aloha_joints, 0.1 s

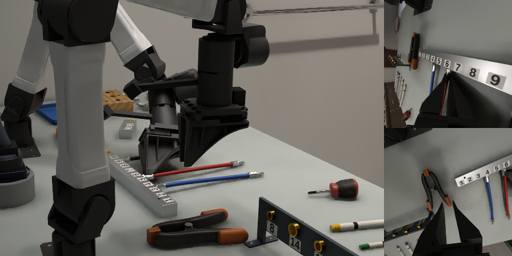R joints 19 -1 106 76 90 23, 267 -210 919, -2 0 -100, 8 100 0, 21. L joints 35 20 123 14 45 45, 265 -14 824, -17 -74 -65, -9 67 -74, 10. Camera -97 -1124 1278, 36 88 -30, 93 -37 2
[0.605, 0.350, 2.140, 0.243, 0.790, 0.791, 0.13, 0.328, -0.013, 1.847, 1.323, 1.564, 0.407, 0.28]

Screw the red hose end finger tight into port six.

[0.622, 0.353, 2.098, 0.325, 0.841, 0.791, 0.33, 0.328, -0.013, 1.847, 1.323, 1.564, 0.407, 0.28]
